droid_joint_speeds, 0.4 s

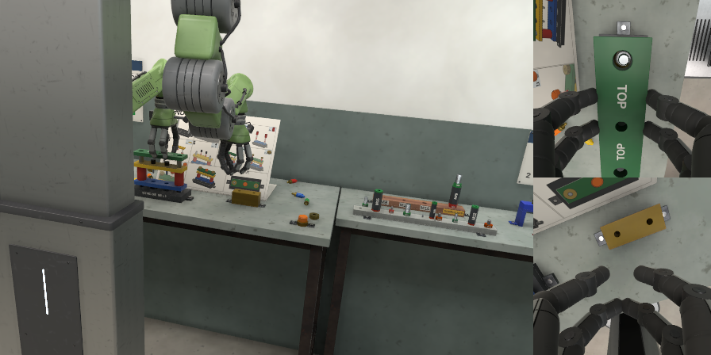R joints -6 -22 71 55 133 130 -112, 473 -158 126, 1 0 -100, -33 -94 0, 23, tips 19 -19 147, 18 19 146, -18 5 145, -18 -6 145. L joints -16 -3 43 76 114 155 130, 482 83 149, 0 0 -100, -100 0 0, 42, tips 18 28 146, 18 -30 146, -18 -29 146, -18 29 146. Torso joints 792. Base. Camera -742 -507 499, 94 19 -30, 22 -97 7

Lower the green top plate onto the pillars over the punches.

[0.00, 0.00, 0.01, 0.00, -0.01, 0.01, -0.01, 0.82, 0.000, 0.000, 0.000, 0.000, 0.000, 0.000, 0.000, 0.000, 0.000, 0.000, 0.000, 0.000, 0.00, 0.02, -0.09, 0.01, 0.12, -0.14, 0.09, 0.78, 0.000, 0.000, 0.000, 0.000, 0.000, 0.000, 0.000, 0.000, 0.000, 0.000, 0.000, 0.000, -0.004, 0.000, 0.000, 0.000]
